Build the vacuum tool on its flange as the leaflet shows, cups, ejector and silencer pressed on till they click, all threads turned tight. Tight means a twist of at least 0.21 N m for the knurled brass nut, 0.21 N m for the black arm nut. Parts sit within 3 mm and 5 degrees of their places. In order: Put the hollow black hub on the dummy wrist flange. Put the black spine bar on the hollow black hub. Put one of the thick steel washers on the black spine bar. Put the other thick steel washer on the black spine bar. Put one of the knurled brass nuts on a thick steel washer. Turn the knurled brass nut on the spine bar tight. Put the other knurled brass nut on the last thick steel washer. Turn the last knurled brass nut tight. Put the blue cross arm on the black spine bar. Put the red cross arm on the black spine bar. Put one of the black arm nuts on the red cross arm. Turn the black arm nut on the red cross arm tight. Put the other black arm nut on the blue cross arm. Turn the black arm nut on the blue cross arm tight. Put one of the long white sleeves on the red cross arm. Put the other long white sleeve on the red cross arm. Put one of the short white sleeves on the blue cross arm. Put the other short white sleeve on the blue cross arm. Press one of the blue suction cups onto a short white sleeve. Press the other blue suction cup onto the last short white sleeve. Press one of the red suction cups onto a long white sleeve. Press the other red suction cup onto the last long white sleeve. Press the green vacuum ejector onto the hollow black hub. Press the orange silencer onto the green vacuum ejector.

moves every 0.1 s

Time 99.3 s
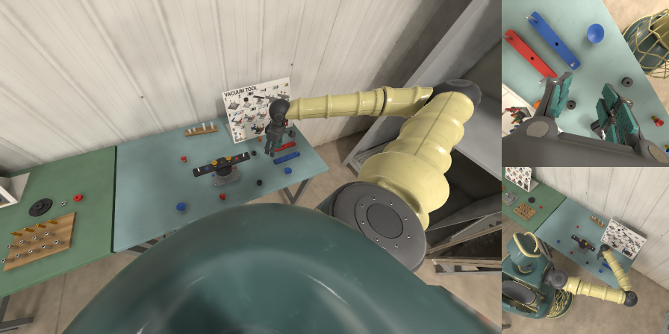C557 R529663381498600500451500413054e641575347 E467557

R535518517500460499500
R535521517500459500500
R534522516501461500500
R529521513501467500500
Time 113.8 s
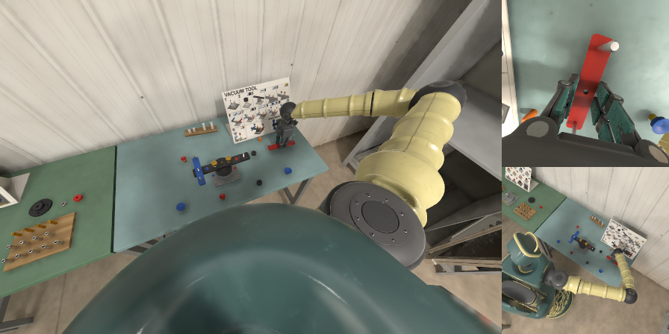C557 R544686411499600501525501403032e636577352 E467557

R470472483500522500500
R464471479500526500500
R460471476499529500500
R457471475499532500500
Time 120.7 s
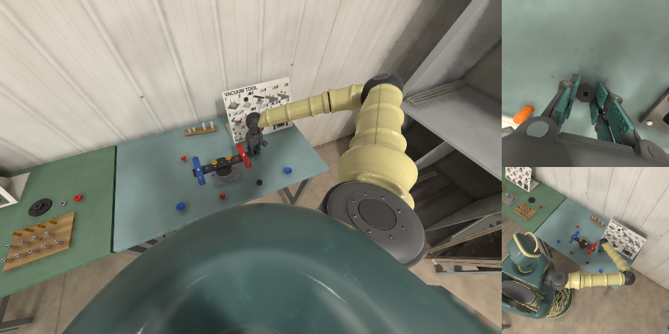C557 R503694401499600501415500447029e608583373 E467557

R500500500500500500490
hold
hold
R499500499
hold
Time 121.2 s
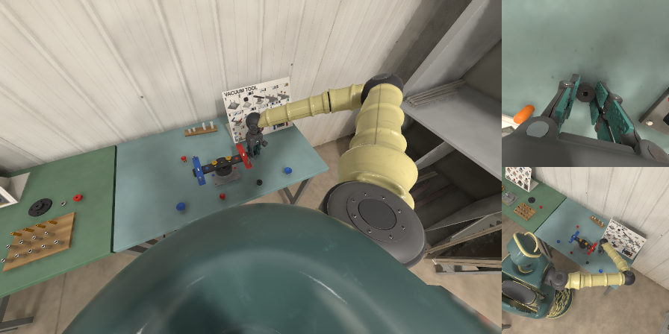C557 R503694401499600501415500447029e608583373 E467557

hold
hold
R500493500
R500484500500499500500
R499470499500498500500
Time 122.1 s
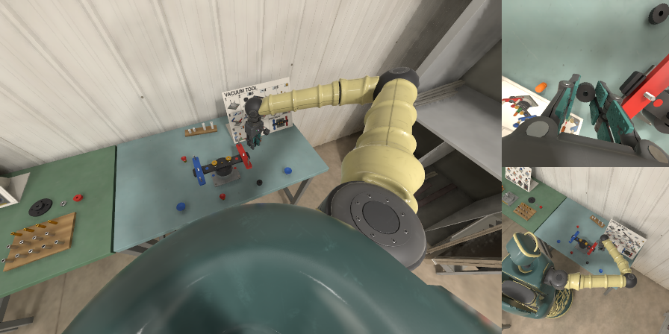C557 R503670399498600501426500433029e614576370 E467557

R492451489499462499500
R490462487500455499500
R490472485500451499500e497493502
R490482485500450499500e495497503
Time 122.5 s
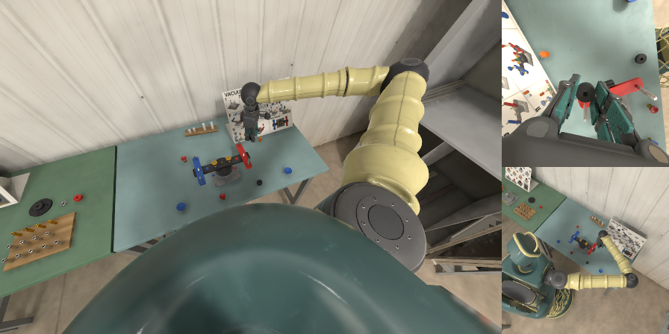C557 R499653394499600501481501402029e615571370 E467557

R490489486499450500500e495497503
R490496485499450500500e493499504
R490501485500449500500
R491505485500449500500
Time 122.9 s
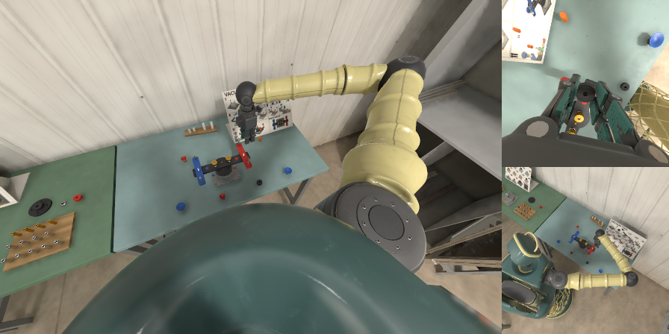C557 R495650388499600501553501415029e612570371 E467557

R491509484500449500500
R490513485500451500500
R491516486500454500500e490505506
R493517489500462500500e491507505
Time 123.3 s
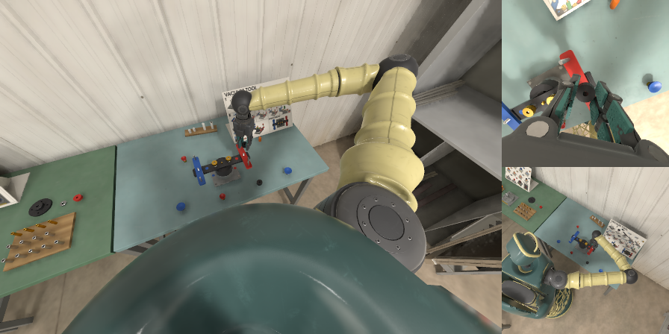C557 R491656382499600501596501472029e608570374 E467557

R494517491500471500500e493507505
R496515494500481501500
R498511496500490500500
R500505498500496500500
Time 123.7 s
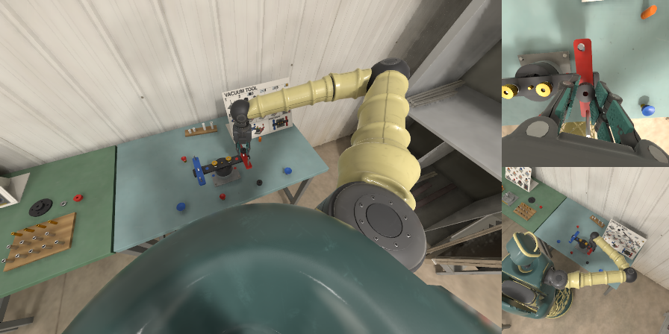C557 R490663379499600500600501503029e606573375 E467557

hold
hold
hold
R499503500
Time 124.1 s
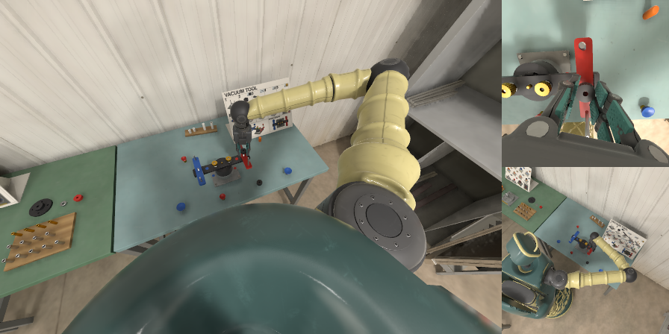C557 R490663379499600500600501504029e606573375 E467557

R499505500
R499506500
R500505499
R500505499
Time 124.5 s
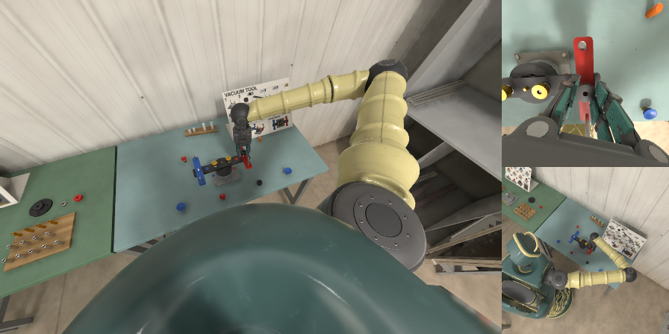C557 R490666379499600500600501504029e605574376 E467557

R499504499
R499503500
hold
hold
hold
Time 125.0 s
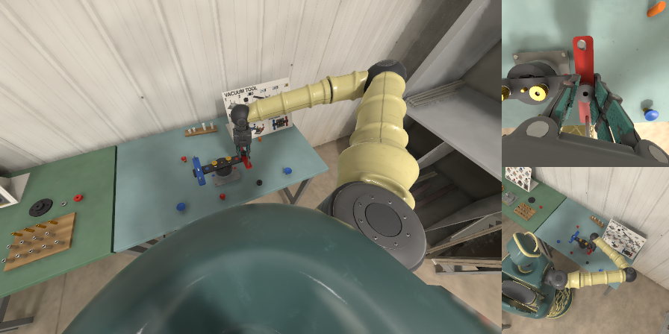C557 R490667379499600500600501504029e605574376 E467557

R499502500
R499504499500503500500
R499504500500521500500
R499503500500541500500
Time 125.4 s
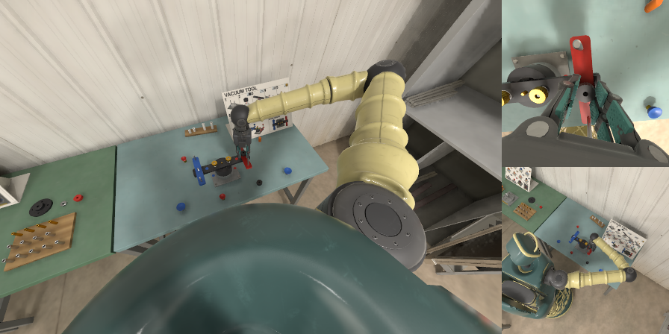C557 R490668379499600500600501492029e604574376 E467557

R499503500500550500500e502507499
R499503500500552500500
R499503500500552500500
R499503500500553500500
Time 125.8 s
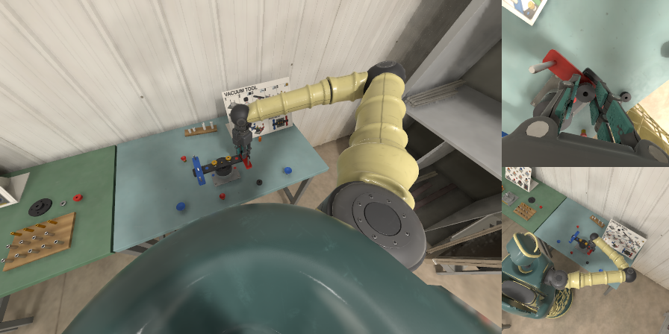C557 R489667379499600501567501426029e604575376 E467557

R499502500500548500500e502506499
R499499500500529500500
R499497500500511500500
hold
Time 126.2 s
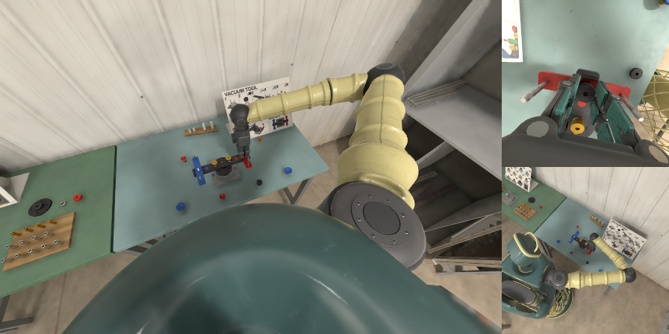C557 R489667379499600501528501404029e605576375 E467557

R499496499
hold
hold
R499496499500500500510
R499496499500500500507
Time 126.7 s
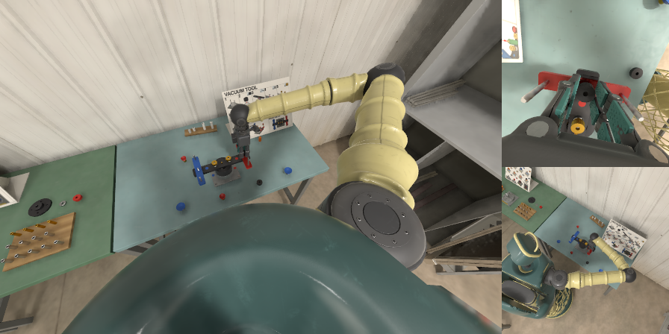C557 R489666379499600501528501404034e605576375 E467557

hold
R500501500
R500502500
R501505496
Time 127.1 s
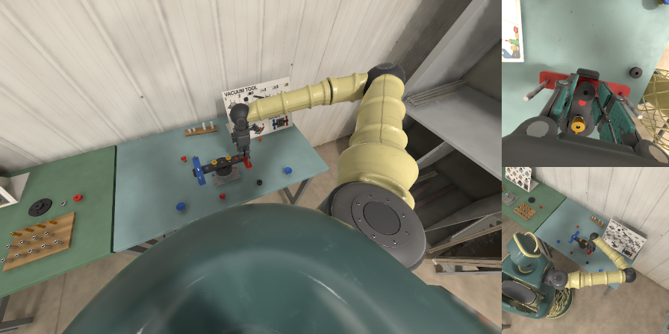C557 R489666379499600501528501404036e605576375 E467557

R505507495
R515504499
R522502505
R516501508
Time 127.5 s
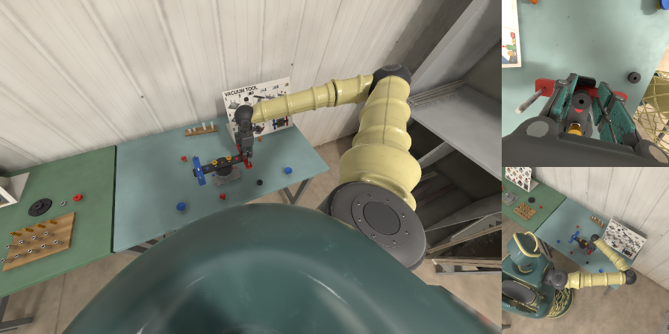C557 R493668379499600501528502404037e610576373 E467557

R499500508
R471500500
R455500490
R467499487e472505514
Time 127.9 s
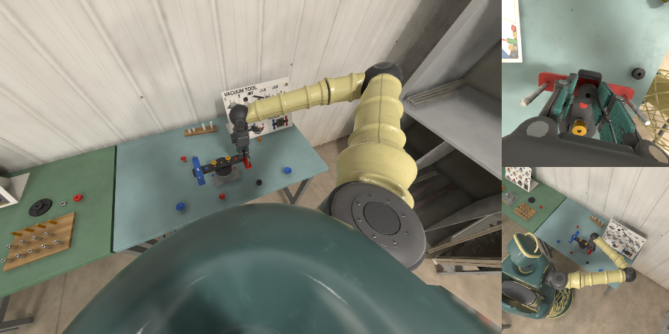C557 R486668379500600500528500404038e601576378 E467557

R494499489e498503501
R528499499e528499486
R545499510e543498477
R532500513
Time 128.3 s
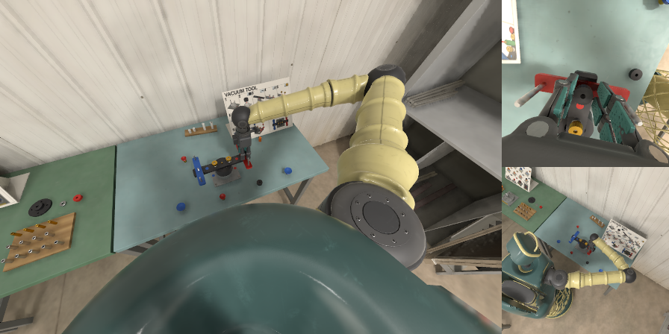C557 R493669379499600501528501404037e608577373 E467557

R504500509
R470500499
R453500489
R466499486
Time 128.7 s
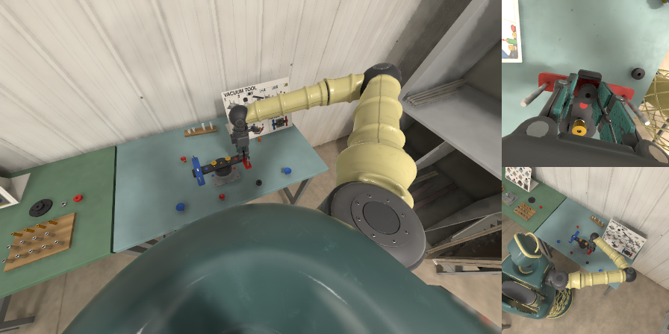C557 R485669379500600500528500404038e600577377 E467557

R493499489
R528499499
R547500511e544502476
R534500514e533502482
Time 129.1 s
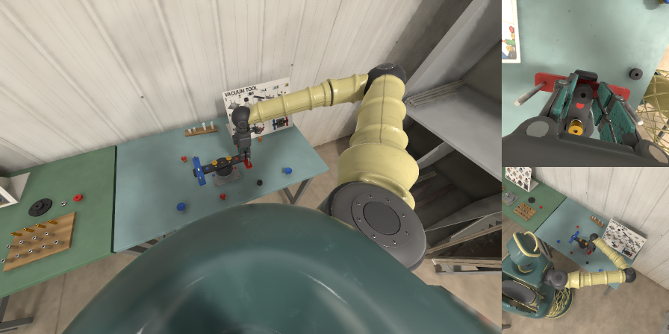C557 R491669379500600501528501404037e609577374 E467557

R504500510
R468499499
R451500488
R463499485
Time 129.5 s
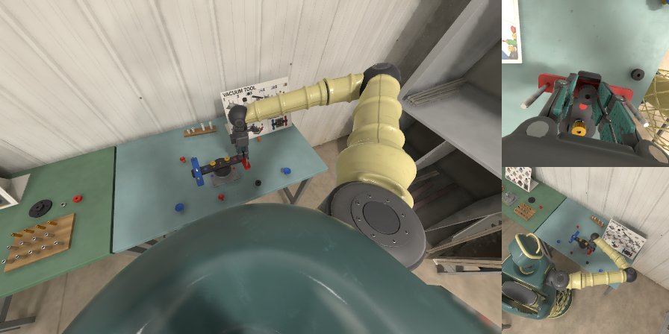C557 R484669378500600499528500404038e597577376 E467557

R491499488
R526499498
R547499511
R538500515e535502481
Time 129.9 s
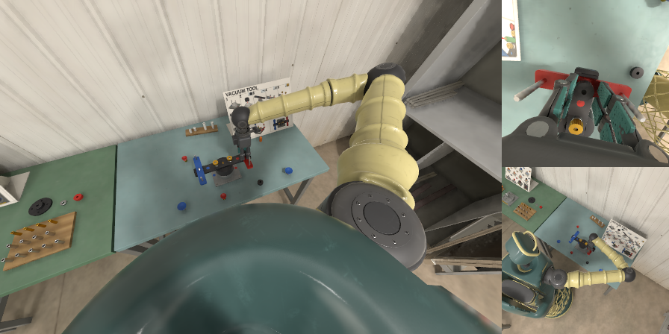C557 R493669380499600501528501404037e609576374 E467557

R508500511e506502497
R469499499e474502515
R449499487
R460499484
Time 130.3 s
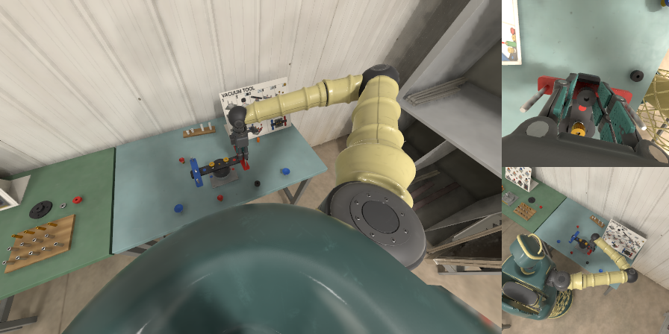C557 R483670377499600499528500404038e594578375 E467557

R487498486
R522498497
R542499509
R537499514
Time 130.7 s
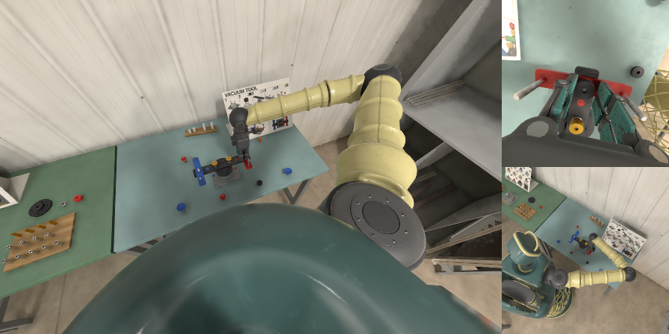C557 R492669379500600501528501404038e608577375 E467557

R515499514
R480499503e479503512
R456500490e462505520
R462500485
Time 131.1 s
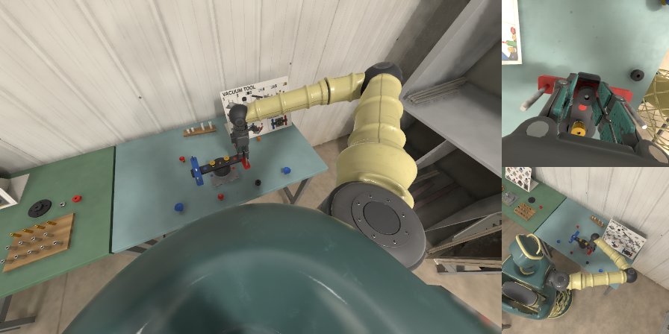C557 R484669378499600499528499404038e597577375 E467557

R486499486
R521499496
R541498508
R534498513
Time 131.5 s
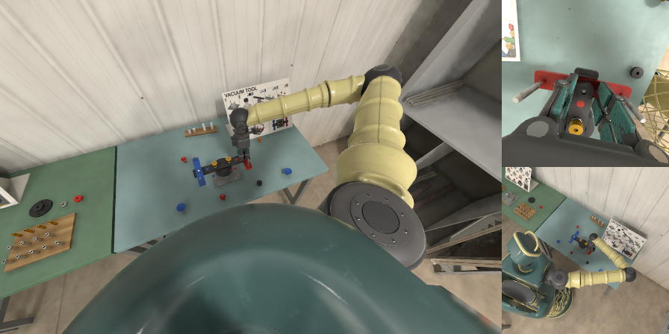C557 R492670379500600501528501404038e608578375 E467557

R515499514
R493501507
R478501497e483505510
R480500494e488506507
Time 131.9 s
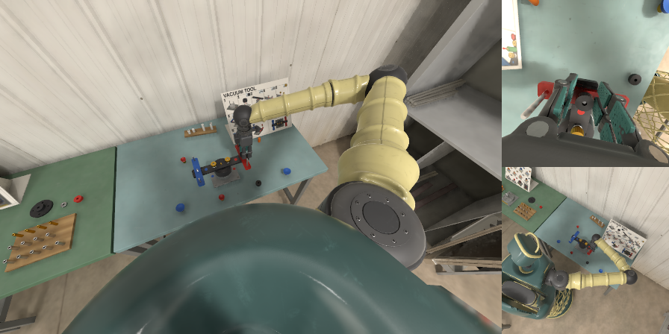C557 R490670380499600500528500404038e603578374 E467557

R489500493501496500500e497500502
R494499495501477500500e500498500
R498500497501458500500e503497499
R502501500500450500500
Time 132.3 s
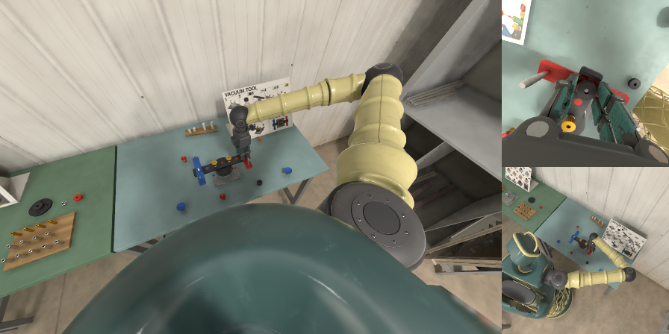C557 R490668379500600501558501418036e605576377 E467557

R504501502500449500500
R502500502500448500500e500497500
R498499499500448500500
R497499498500455500500
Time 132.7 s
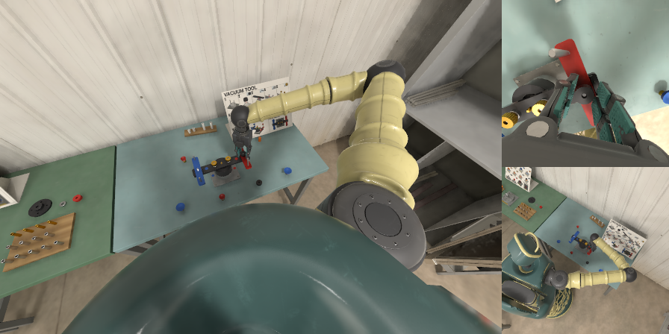C557 R489669379499600501596501472036e603574375 E467557

R498499498500474500500
hold
R501500500500499500500
hold
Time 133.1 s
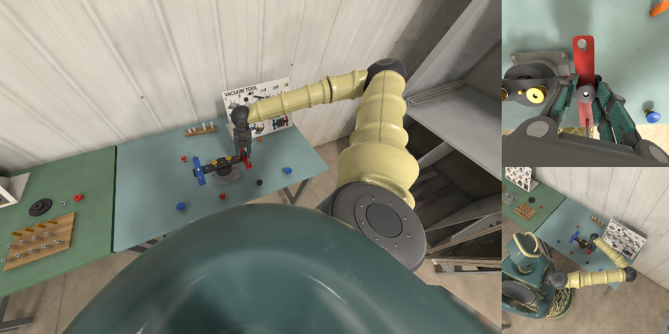C557 R490668379499600501600501505036e604573376 E467557

R499499500500500500464
R499499499
hold
hold
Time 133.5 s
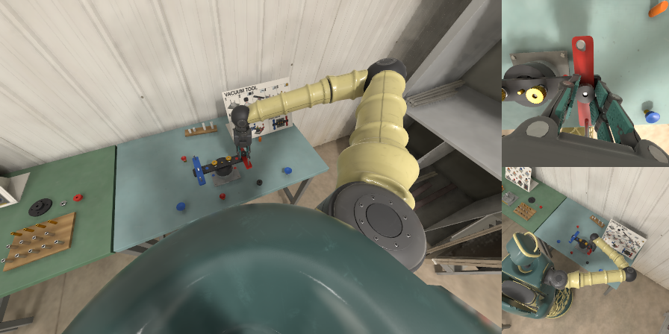C557 R490668380499600501600501505029e604573376 E467557

R499500499500507500500
R499500499500526500500e501505499
R499500499500543500500
R499500499500552500500
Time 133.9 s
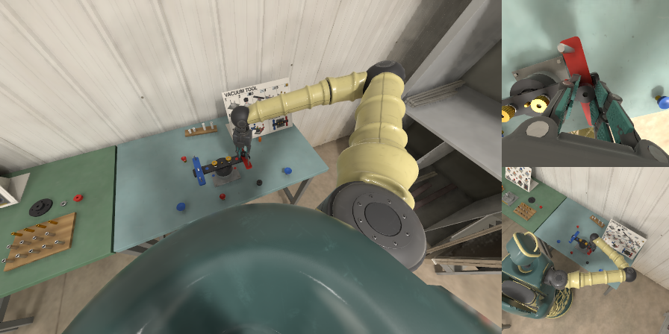C557 R490669379499600501596501472029e604575376 E467557

R499500500500554500500e503505499
R499500500500554501500
R499500499500554501500
R499500500500554500500e502505499
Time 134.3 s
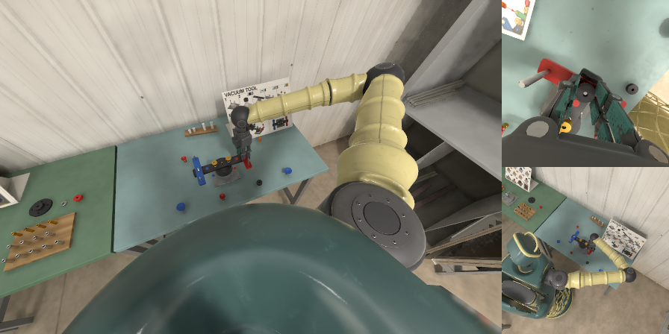C557 R490669379499600501549501413029e605576376 E467557

R499500500500553500500
R499500499500553501500
R499499500500554501500
R499499499500554500500e502505499
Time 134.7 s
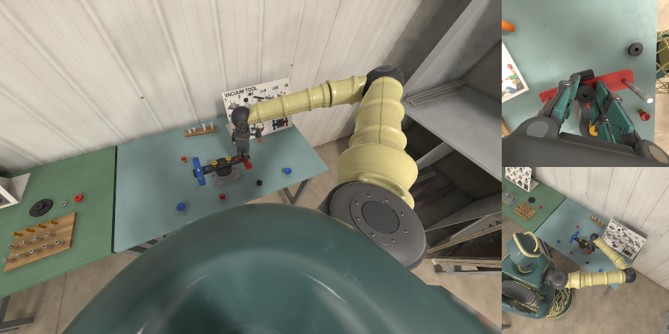C557 R490669379499600501473500404030e605578375 E467557

R499499499500553500500
R499500499500554500500
R499500499500553500500e502505499
R499500499500553500500
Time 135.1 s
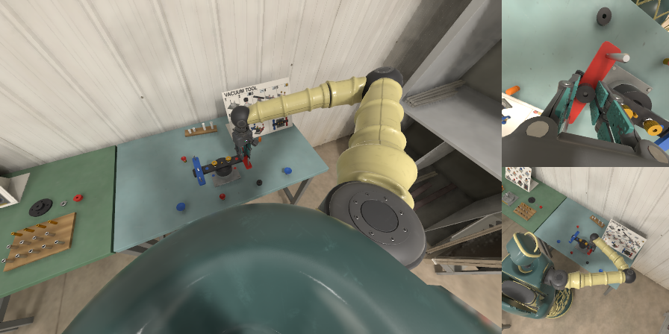C557 R490669379499600501419500442030e605580375 E467557

R499500499500554500500
R499500499500553501500
R499500499500554501500e501504499
R499499500500553500500
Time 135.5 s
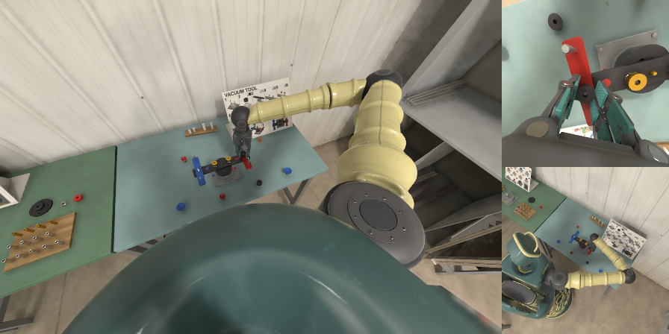C557 R490669380499600501403499525029e606580375 E467557

R499499499500552500500e501505499
R499499499500542500500
R499499499500522500500
R499500500500506500500
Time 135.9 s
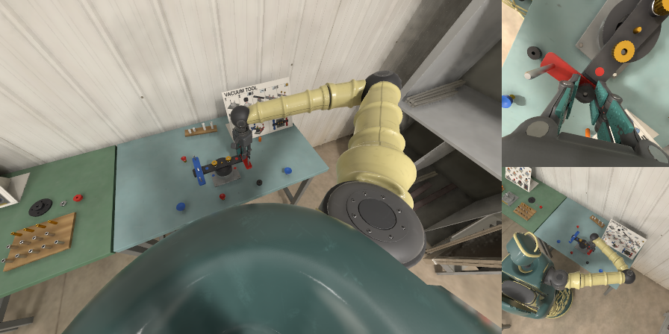C557 R490669379500600501430499572029e606582375 E467557

hold
hold
R499500500500513501500
R499500500500523501515
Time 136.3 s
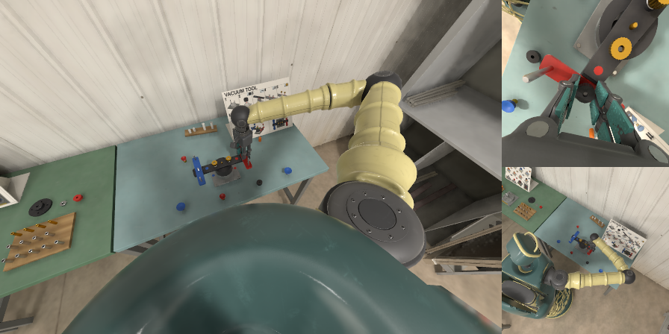C557 R490669379499600501439499579030e606582375 E467557

R499500499500519500500
hold
hold
R500498500
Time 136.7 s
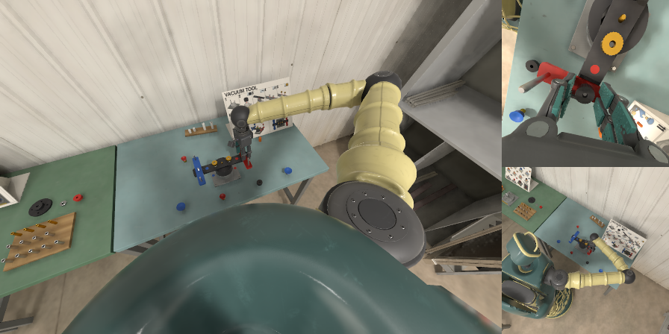C557 R490669379499600501448499586044e606582375 E467557

R500492500
R500484499500499500500e504498498
R501471497500495500500
R503460494500487500500
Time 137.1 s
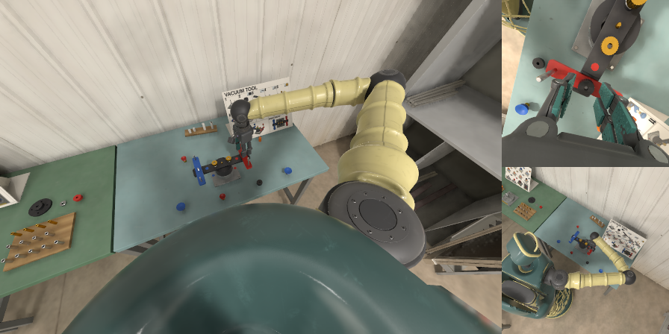C557 R490660379499600501444499583044e608580374 E467557

R507458489500473500500
R511464484500460500500
R514475480500452499500e517494490
R515485478500449499504
